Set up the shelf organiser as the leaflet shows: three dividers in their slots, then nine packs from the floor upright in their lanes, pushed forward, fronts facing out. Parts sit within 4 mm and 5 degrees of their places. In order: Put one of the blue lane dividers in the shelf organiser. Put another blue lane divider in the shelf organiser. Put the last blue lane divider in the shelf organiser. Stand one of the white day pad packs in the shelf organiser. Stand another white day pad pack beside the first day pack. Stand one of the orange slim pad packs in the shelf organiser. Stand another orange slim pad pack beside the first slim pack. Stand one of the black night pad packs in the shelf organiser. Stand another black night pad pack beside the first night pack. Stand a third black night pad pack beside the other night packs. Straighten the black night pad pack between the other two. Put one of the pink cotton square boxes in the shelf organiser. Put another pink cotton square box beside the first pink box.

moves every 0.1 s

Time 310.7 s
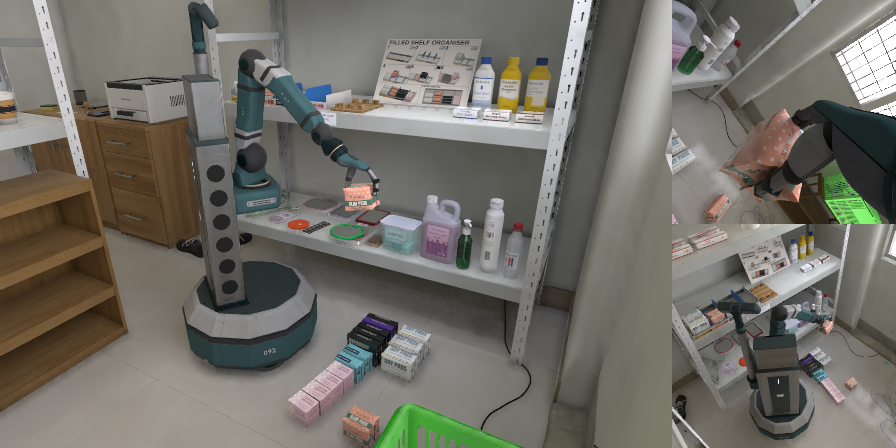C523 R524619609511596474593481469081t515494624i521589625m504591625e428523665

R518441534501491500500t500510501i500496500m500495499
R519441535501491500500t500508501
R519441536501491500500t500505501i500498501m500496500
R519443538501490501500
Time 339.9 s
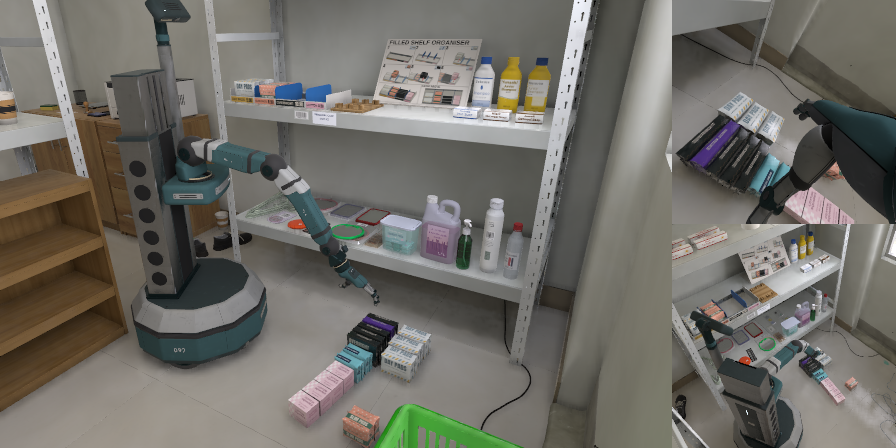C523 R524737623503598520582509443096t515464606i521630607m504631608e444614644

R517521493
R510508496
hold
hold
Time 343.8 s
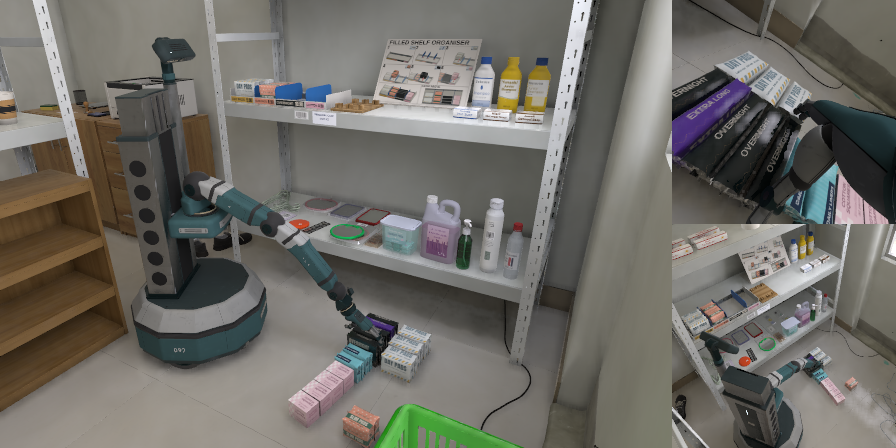C523 R527782622503598520582509444096t515464606i521630607m504631608e440667646

R494513504
R491512505
R490510507
R487508509
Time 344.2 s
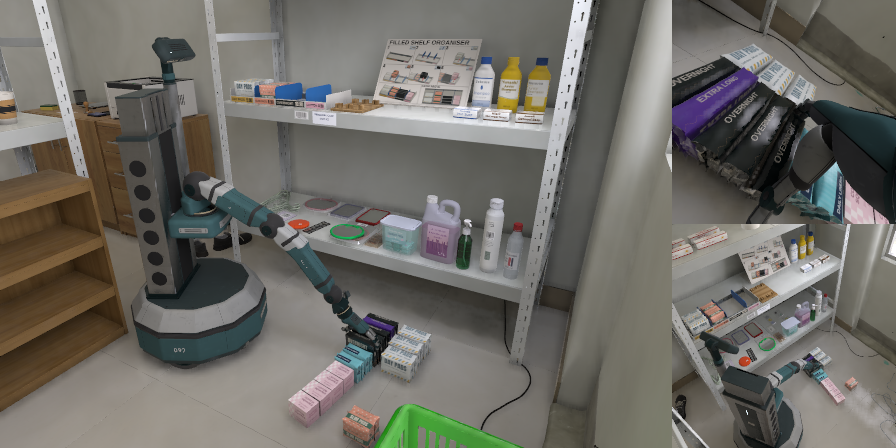C523 R524787625504598520582508444096t515464606i521631606m504632608e439669646

R483506512
R479503515501500500500m500498501
R475502518i500498501
R472501520502500500500
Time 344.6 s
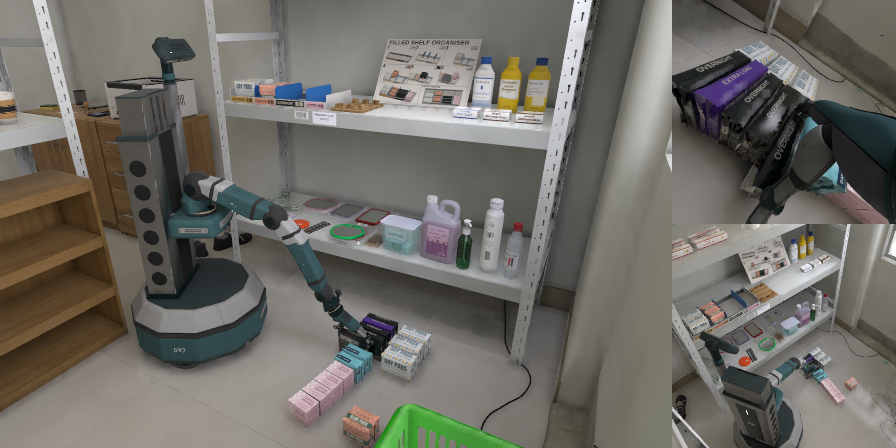C523 R515787631505598521582508444096t515464606i521631606m504631607e442660647

R470502522502501500500i500498502m500498501
R469501523502501500500
R469501523502500500500i499498502m500497501
R469501524502500500500i499497502
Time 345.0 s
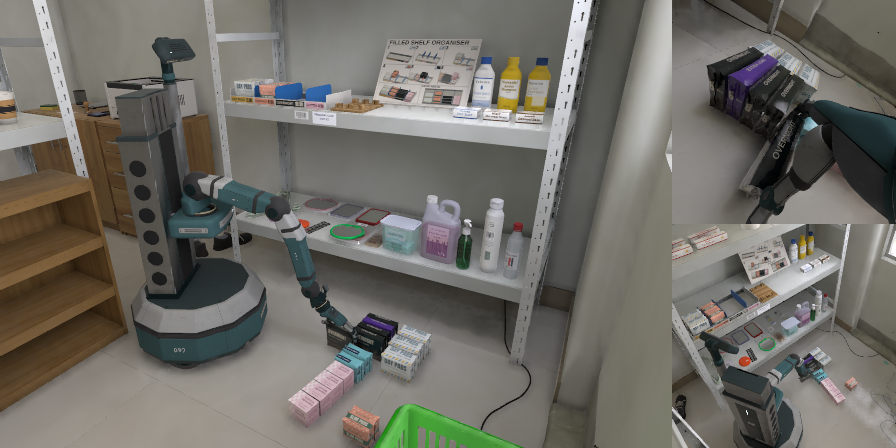C523 R501787639507597523582507443096t515464606i521631607m504631608e445652648

R470502523502500500500
R472501521m500498502
R475501519502500500500
R481499516
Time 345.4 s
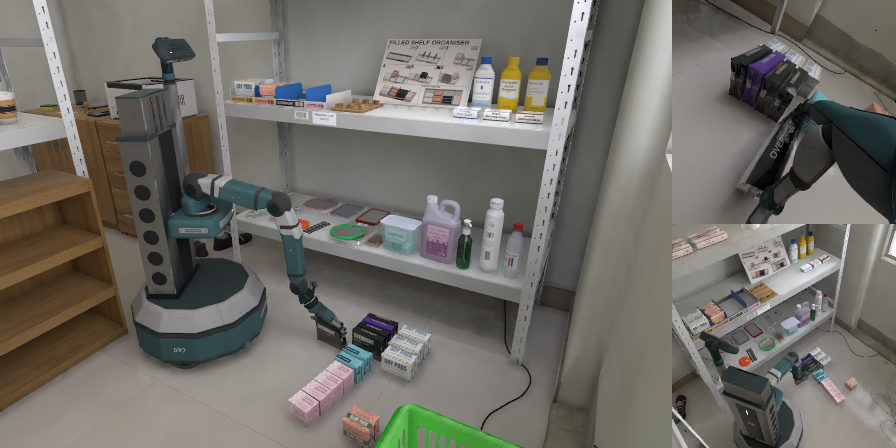C523 R490787647508597525582508444096t515464606i521630607m504630609e446648651

R487495512i500498501m500499501
R494488506500499501500
R499482502499497500500
R504478498494492500500
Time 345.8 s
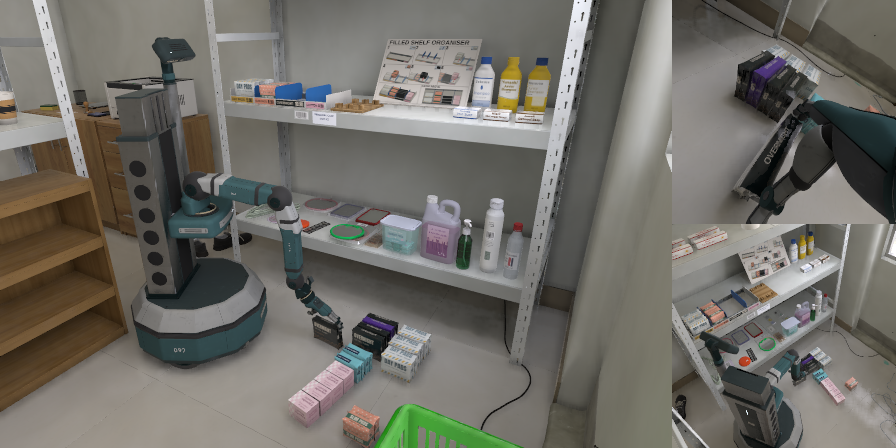C523 R488781649507597523584506446096t515464606i521628608m504629609e447643652

R507478496489485501500t500504504i500495504m500494505
R507484497483477502500t500512510i500490509m500488510
R505491499479470503500i500490509
R503496502476466503500t500510507i500489508m500488508
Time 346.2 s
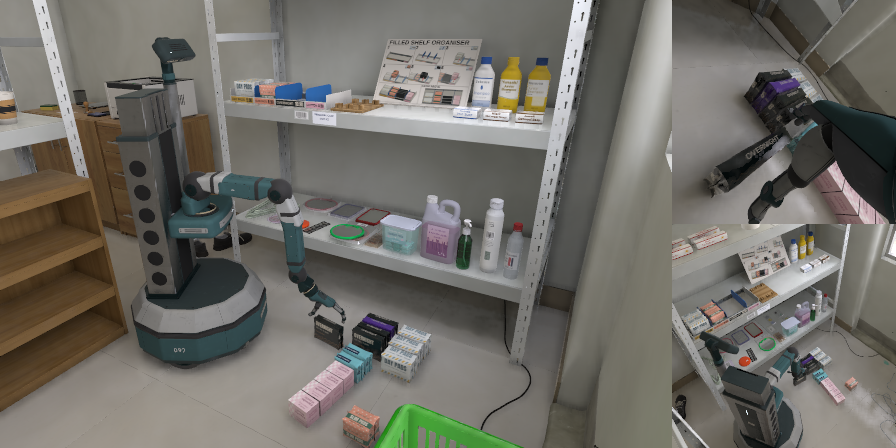C523 R490775647501600498598499480096t515474615i521619616m504618618e448636652

R501499504475465503500t500507504i500487509m500487508
R499501505475467500500i500487507m500488506
R497502504474469497500t500504502i500488506m500488504
R496503504474470493500t500504502i500488503m500488501
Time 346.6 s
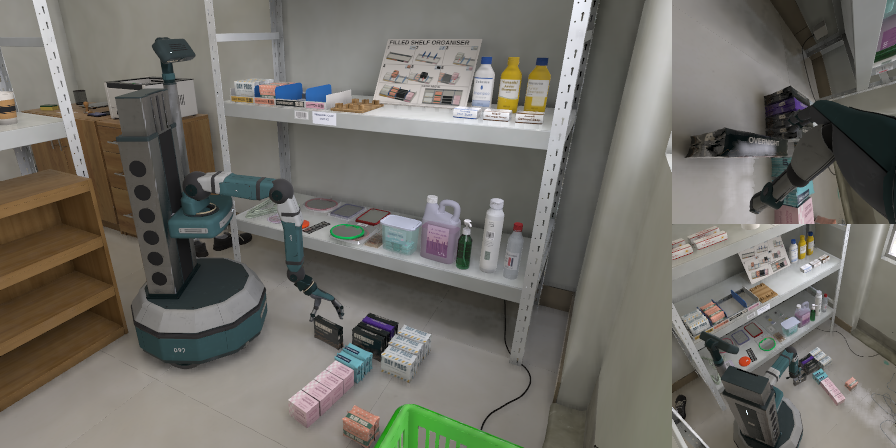C523 R490775647512592463596499529096t515481619i521605624m504604625e448637656

R497503504474473491500t500507504i500490501m500487500
R496503503475478489500t500508504i500487500m500488500
R496503502478482488500t500511504i500489500m500490500
R497503502484488491500t500512502i500494500m500495500
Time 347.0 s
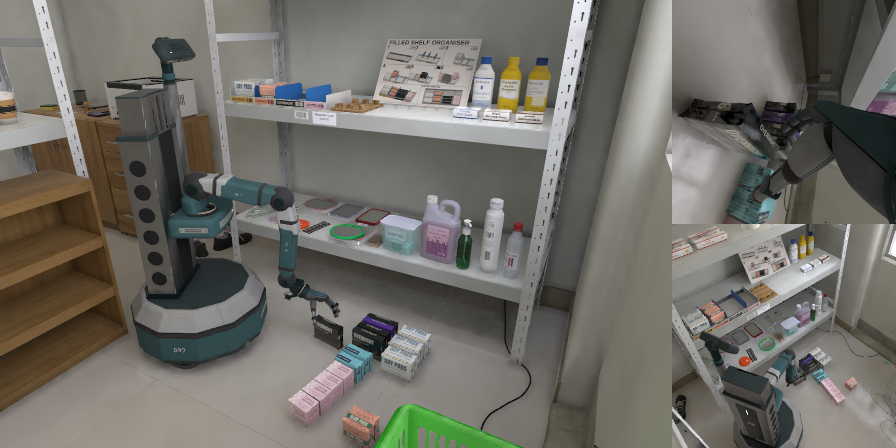C523 R489776647539571442583500556084t515490624i521589625m504590625e448646659

R499502501490493494500t500509501i500496500m500497500
R499501500495497497500t500514500
Rt500504501i500497500m500497500
Rt500505500i501500500m500499500
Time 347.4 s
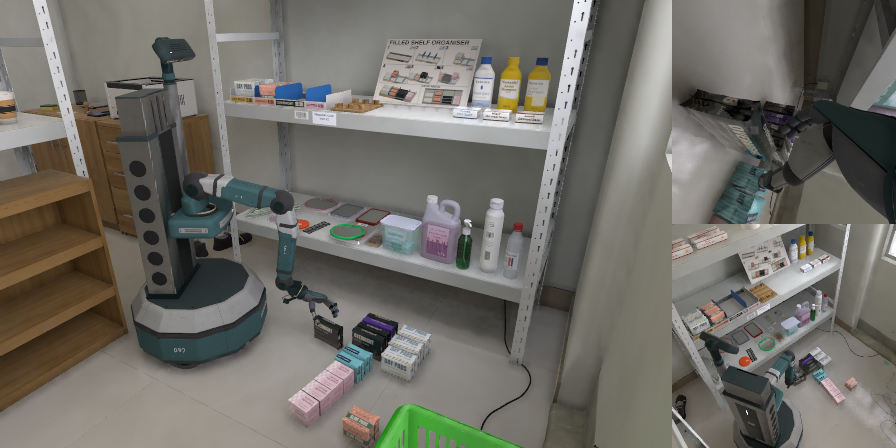C523 R489776647545566439580501560070t515502625i521586625m504587625e448650659

Rt500502500i500499500
Rt501507500i500497500m500499500
Rt501500500i500501500m499500500
Rt500502500
Rm500501500
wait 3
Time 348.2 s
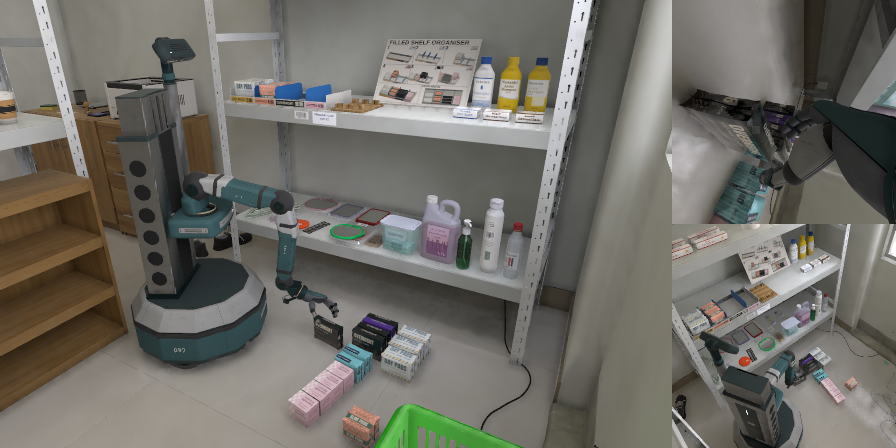C523 R489776647544566439580501560066t515506624i521587625m504587625e448650659

R500500499
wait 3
R501503502
R501507504500499499500
R502513505
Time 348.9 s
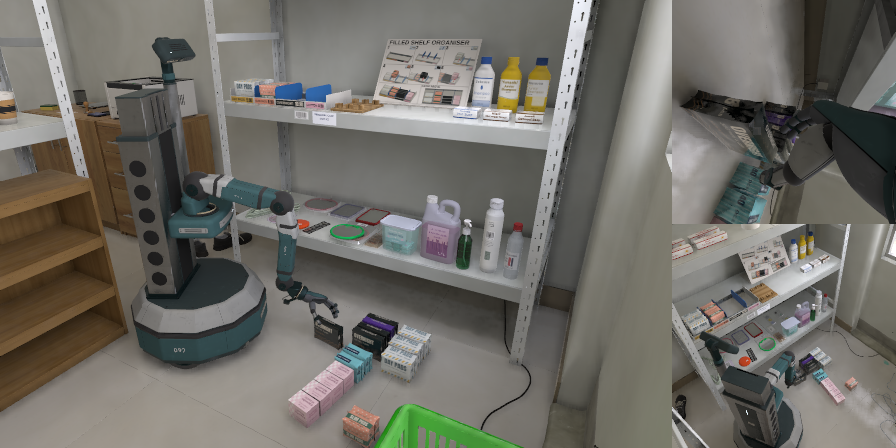C523 R490778648545566440580500560066t515506624i521587625m504587625e448651660

R502517506500498500500t500505500i500494500m500495500
R501520505500499500500
R501519503m500495500
R501515502t500504500i500496500m500495500
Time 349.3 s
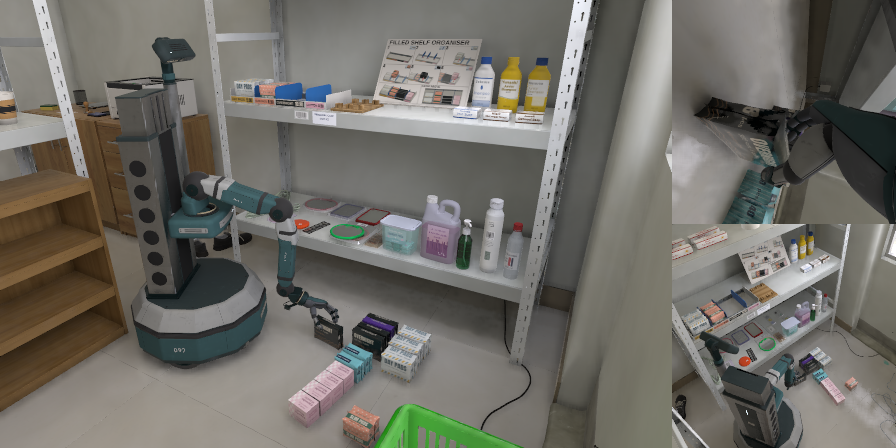C523 R490785649546566440579500561057t515511625i521582625m504583625e446660661

R500509501t500501500i500499500m500499500
R499504501t500505500i500496500m500498500
R500501501t500509500i500490500m500490500
Rt500511500i500490500m500489500
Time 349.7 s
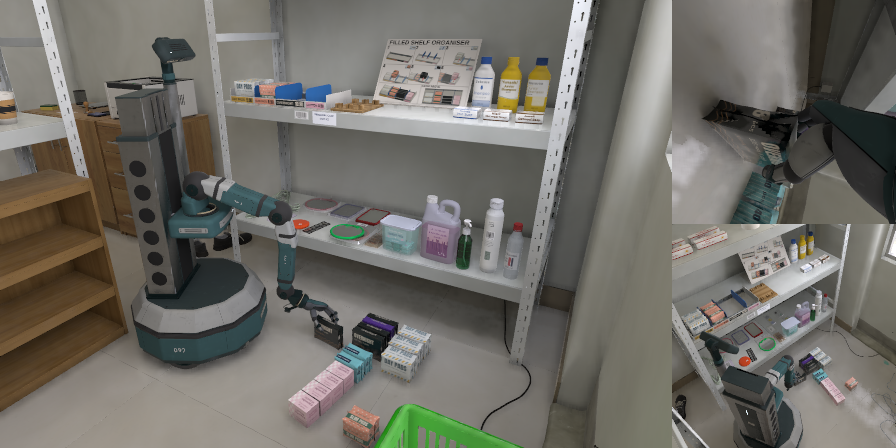C523 R490788650546566440579500561048t515515625i521577625m504579625e445662661

R500500500t500503500i500498500m500498500
Rt500502500i500497500m500496500
Rm500499500
Rt500505499i500495499m500496499
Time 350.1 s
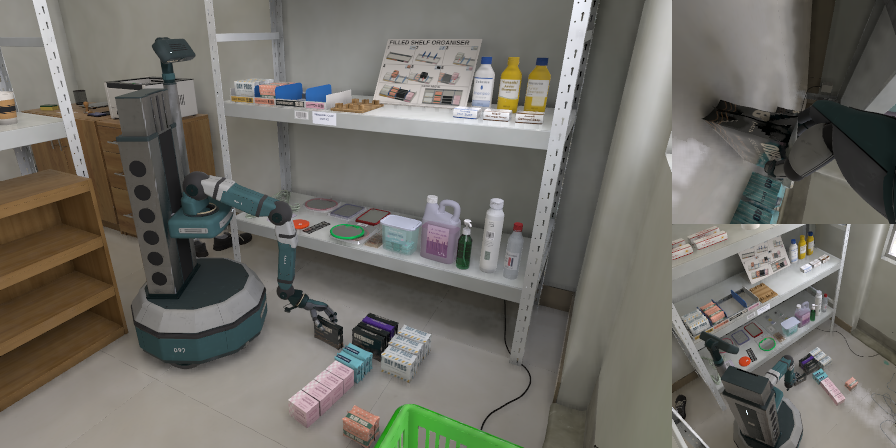C523 R490788650546566440579500561036t515520625i521571625m504572625e445662661

Rt500508498i500494499m500496499
hold
Rt500506499
R501499500503502502500i500497500m500498500
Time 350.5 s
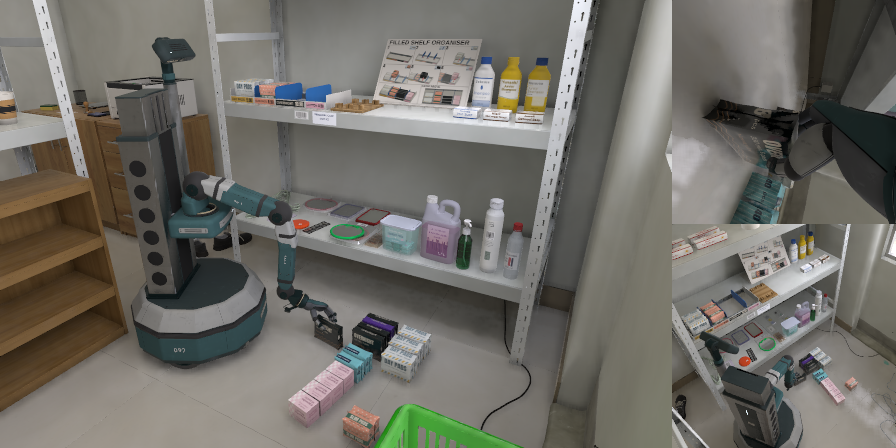C523 R490788650546566440579500561027t515526623i521567625m504569625e445662661

R502499500507504504500t500504500m500498500
R503498500513509508500m500497500
R504497500519514511500t500502500
R507496499523519512500t500501500
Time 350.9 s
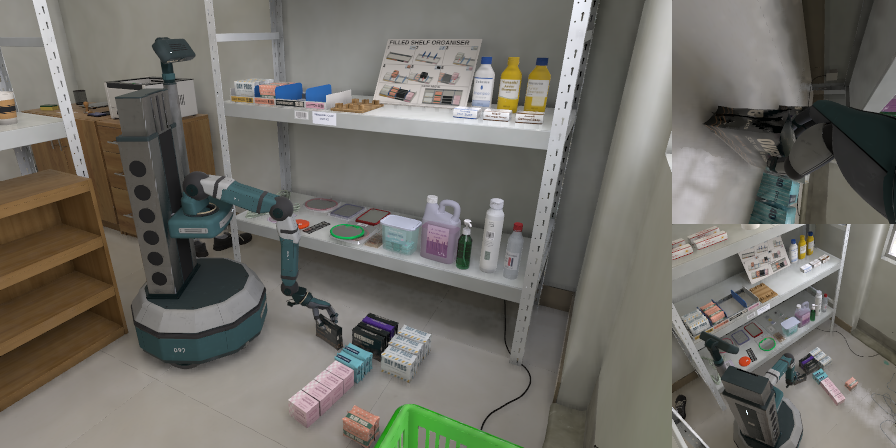C523 R491788650531580449586499551025t516527624i521566625m504567625e447656660

R507496499525523511500i500499500
R508497499526527509500t500501500
R507498499526530506500t500501500
R507498498526532503500i500499500
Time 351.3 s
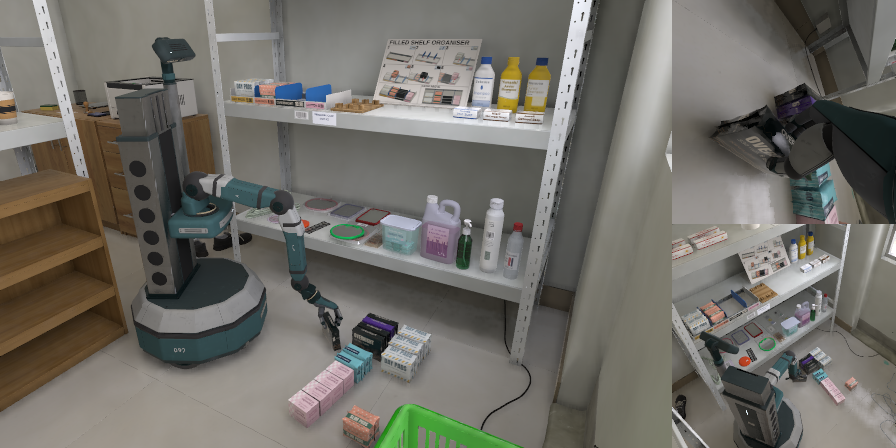C523 R493788651505597476599498514026t516525624i521566625m504567625e448649658

R506498497525533500500t500501500
R505499497524533497500t500501500
R505500497521530495500
R504500498513519496500
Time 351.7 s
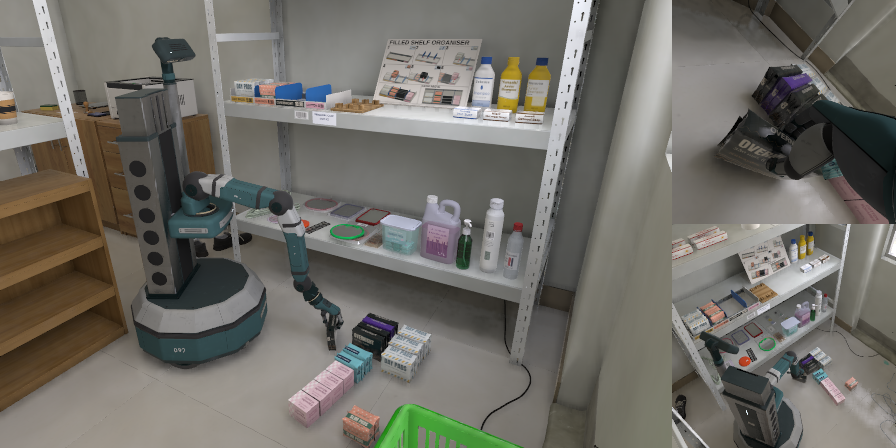C523 R495787651505599510594499467028t515524625i521566626m504567625e447649655

R503500500504506499500
R502500503494491502500t500500499i500501500m500501501
R502500504488481504500t500497500i500506500m500505501
R501499503488482504500t500495500i500508500m500508500
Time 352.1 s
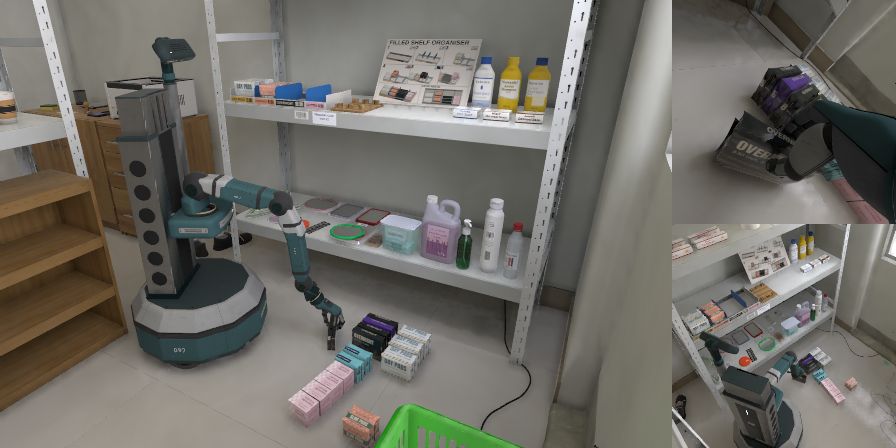C523 R497787651503600505597499474031t515522624i521568626m504568626e447649656

R501500502491487503500i500508500m500508500
R501500501495493501500i500504500m500505500
Rm500502500
hold
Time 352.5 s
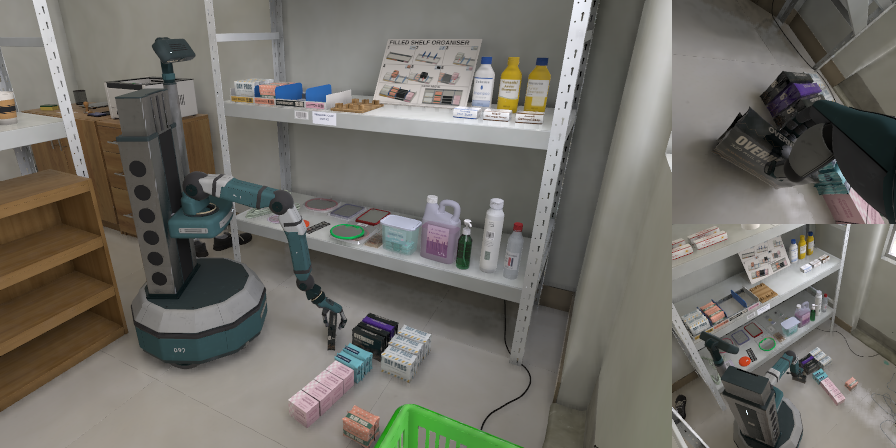C523 R497787651500600497599500486042t515519625i521575626m504576626e448649657

hold
hold
R499500501499499500500
R499500502498497501500
R499500502498496501500
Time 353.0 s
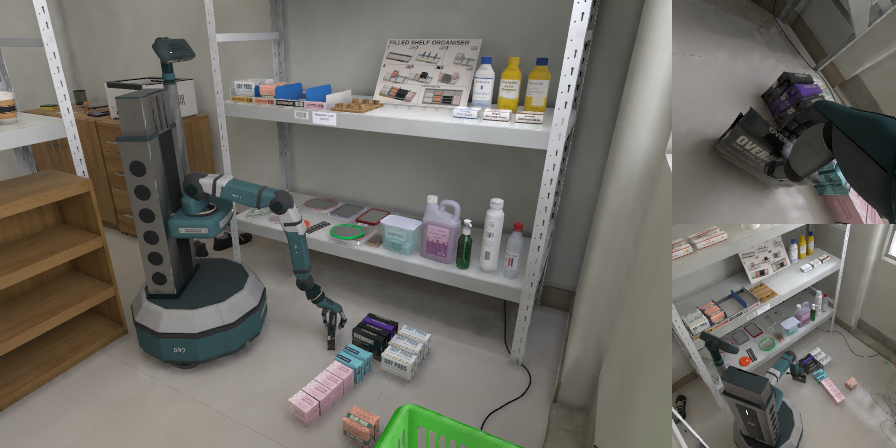C523 R496787652500600496599500488042t515518625i521575626m504576625e448649657

R499500502498496501500
R499500502498496500500
R499500502498496500500
hold
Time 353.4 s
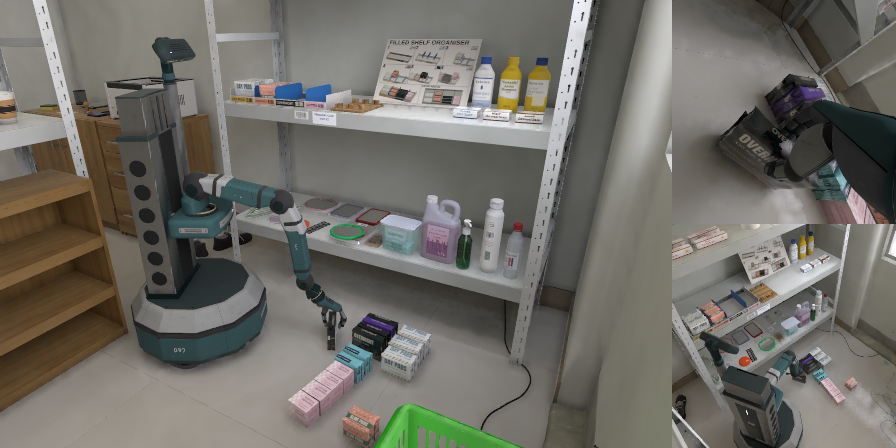C523 R496787652499600492600500494042t515518625i521575626m504576625e448649658

R500500501
R500499501500500500500
Rt500512500i500488500m500488500
R500500500
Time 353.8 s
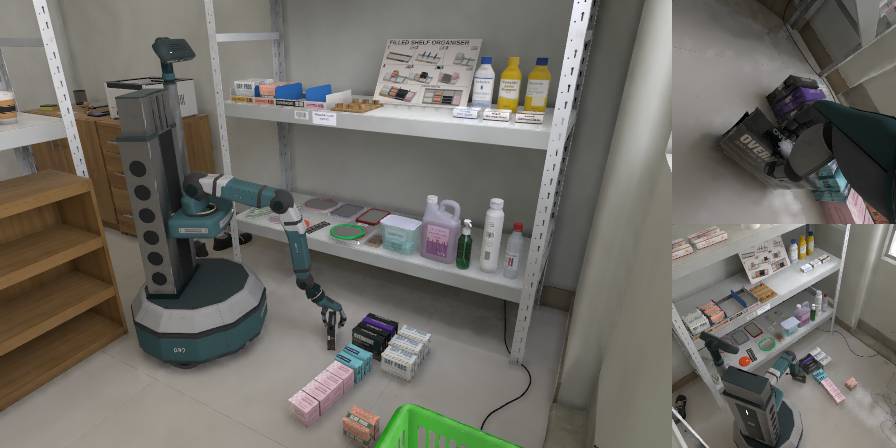C523 R496787653499600492600500494039t515520625i521573626m504574626e448648658

Rt500503500i500498500m500499500
Rt501508498i499495498m500498499
Rt501511498i499493498m500497499
Rt501512498
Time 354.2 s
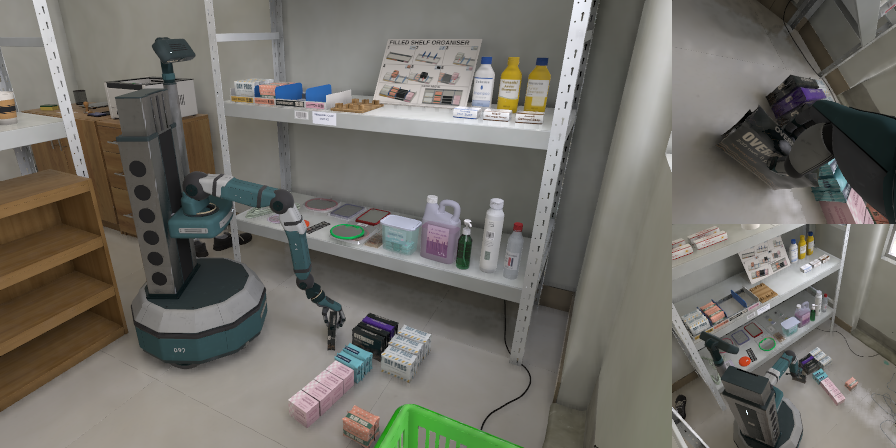C523 R496787653499600492600500494024t515528624i521567625m504567625e448649658

hold
hold
Rm500498499
Ri500495499
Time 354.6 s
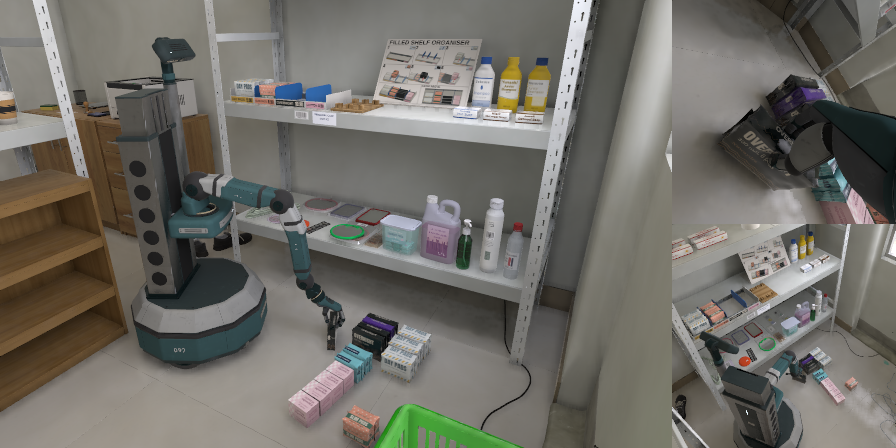C523 R496787653499600492600500494019t516531624i521564625m504565625e448649658

Rt500507498m500497499
hold
R500499500
R500495500
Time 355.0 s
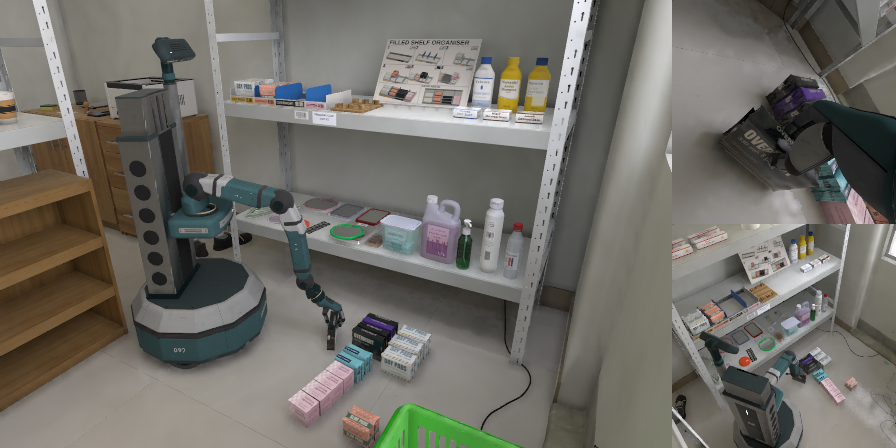C523 R496787653499600492600500494017t515532624i521564625m504565625e448649658

R500489500i500495499e500489500
R501483500e500483500
R501477500e500477500
R500474500e501474500
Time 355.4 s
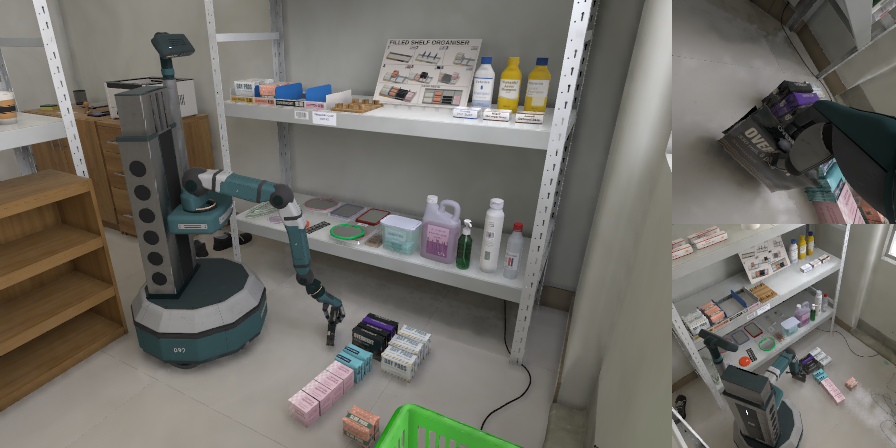C523 R496780653499600492600500494016t515532624i521563625m504564625e448642658

R500475500e500476500
R499480500e500479500
R500482500e500482500
R500483500e500482500
